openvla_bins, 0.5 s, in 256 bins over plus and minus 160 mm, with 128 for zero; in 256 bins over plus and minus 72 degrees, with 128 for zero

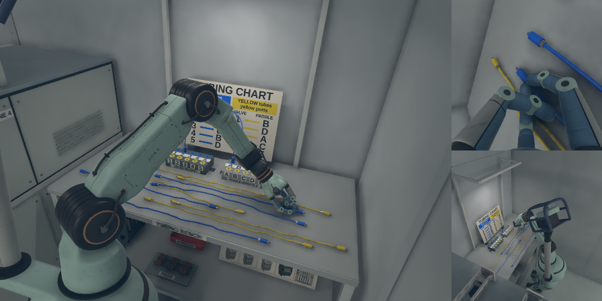R 248 209 1066, 67 74 5, -61 51 60, 17, tips 0 29 103, 9 4 143, -10 4 145. Base. Camera 712, 4 -87 -49

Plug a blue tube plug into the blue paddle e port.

128 128 128 128 128 128 4 128 128 127 129 130 130 128 129 129 128 128 128
